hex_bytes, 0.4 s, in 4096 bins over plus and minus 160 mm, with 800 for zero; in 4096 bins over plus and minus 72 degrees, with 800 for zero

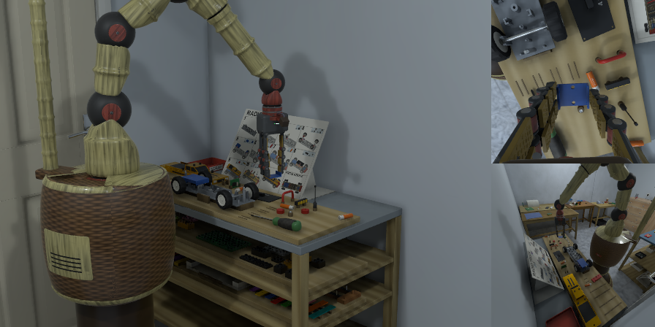R 80 540 2067, 1 100 -1, 89 0 46, 43. Camera 697, 0 25 97, 100 1 0

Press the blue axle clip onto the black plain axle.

B4051F8658018076C2BF0
